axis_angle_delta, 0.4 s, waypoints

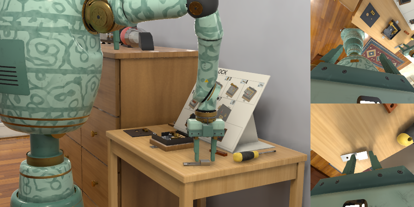R 166 -526 825, 1 0 -100, 56 -83 0, 40. L 330 -19 1143, -12 -16 -98, -16 -97 18, 110. Base. Camera -1076 -1072 1237, 85 50 -18, 51 -86 1

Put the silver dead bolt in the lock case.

right position: -0.1 0.0 -0.6; rotation: -0.95 -0.31 0.04 0.1
left position: 0.0 0.0 0.0
base: 0.0 0.0 0.0
